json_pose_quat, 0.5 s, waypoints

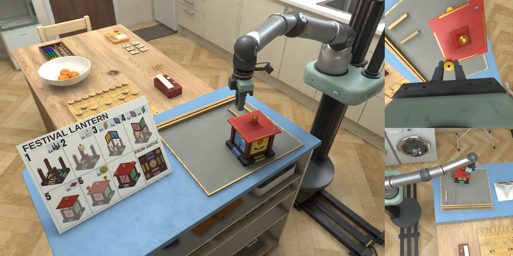R 742 76 211, -1 1 -100, 43 90 0, 24. Base. Camera 1401 706 858, -44 -62 -65, -82 58 1
{"arm": {"position": [0.742, 0.076, 0.211], "rotation": [0.004, -0.220, -0.975, -0.002], "gripper": 0.024}, "base": [0.000, 0.000, 0.000]}

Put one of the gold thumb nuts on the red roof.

{"arm": {"position": [0.755, 0.074, 0.199], "rotation": [0.001, -0.211, -0.977, 0.001], "gripper": 0.000}}
